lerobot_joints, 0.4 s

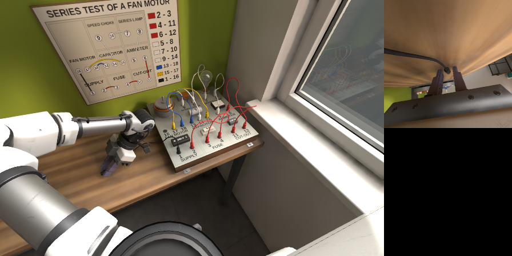R joints -47 108 119 114 -85 -106 13, 636 148 15, -20 74 -64, -97 -25 0, 23. Torso joints 576. Base. Camera 243 -28 567, 63 -24 -74, -35 -94 0
{"j1.pos": -46.7, "j2.pos": 107.6, "j3.pos": 118.6, "j4.pos": 114.0, "j5.pos": -84.8, "j6.pos": -106.2, "j7.pos": 12.7, "grip.pos": 21, "t1.pos": 576.3, "forward.pos": 0.0, "left.pos": 0.0, "turn_left.pos": 0.0}

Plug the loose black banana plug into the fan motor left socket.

{"j1.pos": -46.8, "j2.pos": 107.4, "j3.pos": 118.7, "j4.pos": 113.8, "j5.pos": -84.8, "j6.pos": -105.8, "j7.pos": 12.9, "grip.pos": 0, "t1.pos": 575.9, "forward.pos": 0.0, "left.pos": 0.1, "turn_left.pos": 0.0}
